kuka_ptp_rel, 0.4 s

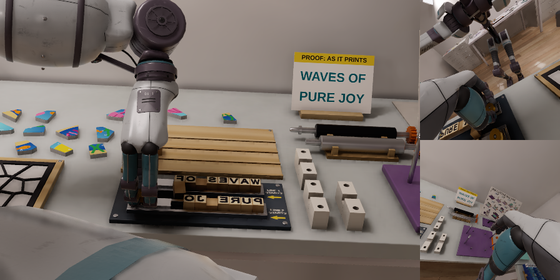R joints 129 63 -63 101 -105 89 -146, 775 -385 313, 0 0 -100, 100 0 0, 119, tips 21 -14 152, 30 130 154, 6 130 155. L joints 131 34 -100 90 131 -89 -102, 683 83 40, 1 -1 -100, 90 44 0, 14, tips 21 -40 152, 34 -74 153, 8 -75 153. Torso joints 280. Camera 26 -273 502, 84 32 -45, 37 -93 5

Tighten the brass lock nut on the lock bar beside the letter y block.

R: PTP_REL {A1 -0.08, A2 -0.01, A3 -0.05, A4 0.09, A5 -0.06, A6 -0.04, A7 0.09}
L: PTP_REL {A1 -0.48, A2 -4.33, A3 0.51, A4 -1.74, A5 -4.51, A6 -10.92, A7 -16.15}
L: GRIP(0.0)
SET_torso({t1 1.1})
